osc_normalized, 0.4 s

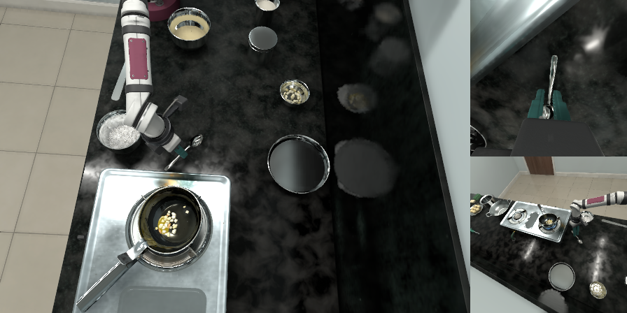R 541 139 33, -11 25 -96, -65 -75 -12, 13. Camera 889 221 862, -38 7 -92, -3 100 9

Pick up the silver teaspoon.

[-0.001, -0.003, -0.085, 0.000, 0.000, 0.000, 0.67]
